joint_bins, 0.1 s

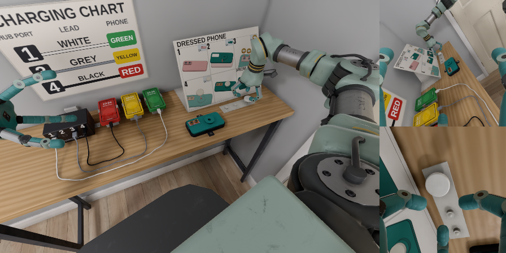R joints 74 76 -78 78 -128 96 33, 461 -605 53, 10 -9 -99, -51 85 -12, 48, tips 0 -32 133, 28 16 133, -28 16 133. L joints 51 21 -15 93 150 -112 75, 478 47 281, -23 -95 -19, -96 26 -13, 142, tips 0 82 147, 71 -41 147, -71 -41 147. Torso joints 363. Camera 90 -46 544, 55 -36 -75, -56 -83 0

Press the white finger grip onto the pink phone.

127 123 127 113 131 130 117 86 128 128 128 128 128 128 128 128 128 128 128 128 128 128 128 128 255 128 128 128 128 128 128 128 128 128 128
